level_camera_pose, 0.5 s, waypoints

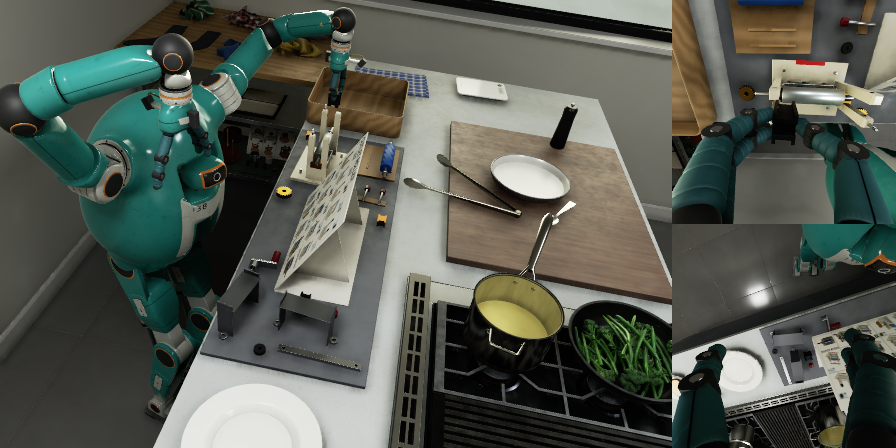R -246 673 1000, 0 100 0, 43 0 90, 126, tips 0 -75 146, 12 74 147, -12 74 147. L 83 821 1694, 0 100 1, -22 1 -98, 20, tips 0 19 145, 12 -17 146, -12 -18 146. Base. Camera 1078, 6 62 78, 99 -10 0
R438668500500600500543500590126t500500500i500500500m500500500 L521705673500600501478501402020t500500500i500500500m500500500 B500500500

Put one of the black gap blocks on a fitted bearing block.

R439668500501600500543500590126 L521706678499600501478501402005t500485494i500514495m500511496
